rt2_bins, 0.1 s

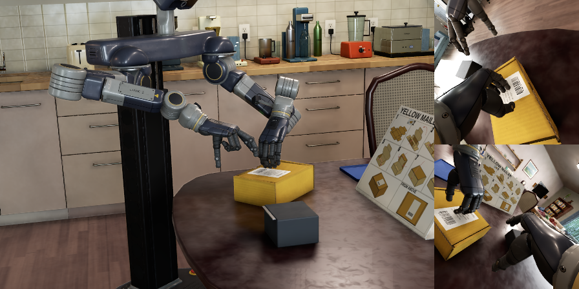R 481 -170 913, 30 16 -94, 83 45 34, 96, tips 15 -12 123, 23 105 125, 6 106 126, -10 40 66, -21 40 59. L 462 14 858, -3 13 -99, -14 98 13, 32, tips 15 -24 124, 21 -70 126, 4 -70 125, -13 -70 121, -27 -73 110. Base. Camera 1571 -1430 1368, -66 71 -24, 74 67 -4

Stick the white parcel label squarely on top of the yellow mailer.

0 128 128 128 128 128 128 0 128 128 128 128 128 128 128 128 128 128 128 128 128 128 128 121 128 129 128 128 128 172 128 128 128 128 128 128 128 128 128 128 128 128 128 128 128 128 128 128
